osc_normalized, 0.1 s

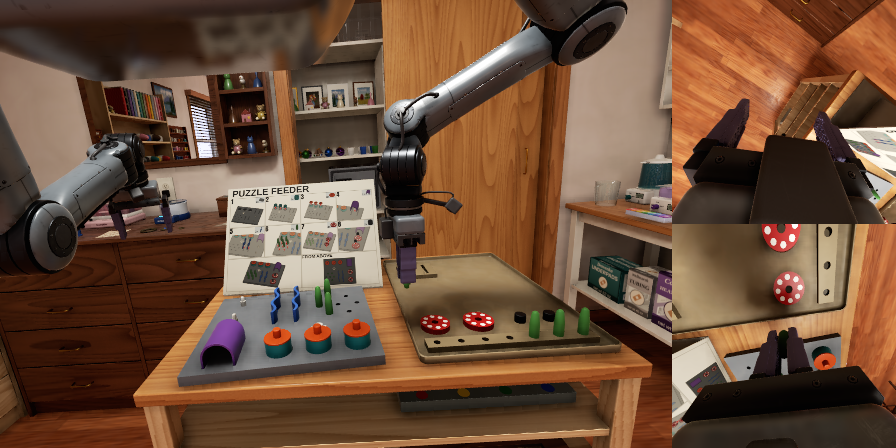R 277 -270 111, 0 0 -100, -100 6 0, 14. L 543 326 193, 28 8 -96, 30 -95 0, 94. Base. Camera -300 -103 361, 97 -6 -23, -8 -99 -8

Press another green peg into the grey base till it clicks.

[0.079, 0.128, -0.006, 0.000, 0.000, 0.000, 0.82, 0.000, 0.000, 0.000, 0.000, 0.000, 0.000, -1.00, 0.000, 0.000, 0.000]
